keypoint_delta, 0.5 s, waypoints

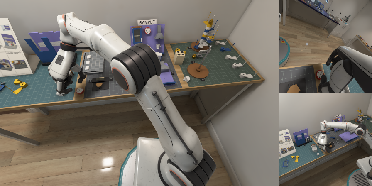R -336 530 399, 1 100 0, -53 0 -85, 26, tips 24 33 155, 24 99 156, 9 61 105, -14 57 94, -30 56 84. Base. Camera 581, 0 83 56, 100 0 0

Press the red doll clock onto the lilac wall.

R500544502501500505497500497t500500500m500500500r500500500l500500500 B500500500
